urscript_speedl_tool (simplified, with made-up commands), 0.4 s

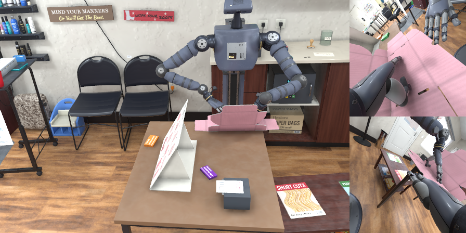R 246 1086 1873, 17 97 -18, 68 -24 -69, 30, tips 56 104 75, 26 143 97, 4 154 102, -16 145 98, -40 121 88. L 369 1040 1648, 3 100 -1, 100 -3 -3, 91, tips 23 -45 80, 26 -144 96, 4 -158 96, -18 -145 96, -39 -123 85. Base. Camera 1828, -3 49 87, 100 6 0

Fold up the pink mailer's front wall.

right: speedl(in_tool([-0.002, 0.001, 0.001, 0.00, 0.00, 0.00]), a=5)
right: rq_move(176)
right: set_thumb([0.000, 0.000, 0.000])
right: set_index([0.000, 0.000, 0.000])
right: set_middle([0.000, 0.000, 0.000])
right: set_ring([0.000, 0.000, 0.000])
right: set_little([0.000, 0.000, 0.000])
left: speedl(in_tool([0.001, 0.000, 0.015, 0.00, 0.00, 0.00]), a=5)
left: rq_move(18)
left: set_thumb([0.000, 0.000, 0.000])
left: set_index([0.002, 0.003, 0.001])
left: set_middle([0.000, 0.005, 0.006])
left: set_ring([0.003, 0.004, 0.008])
left: set_little([0.000, 0.000, 0.000])
set_base([0.000, 0.000, 0.000])
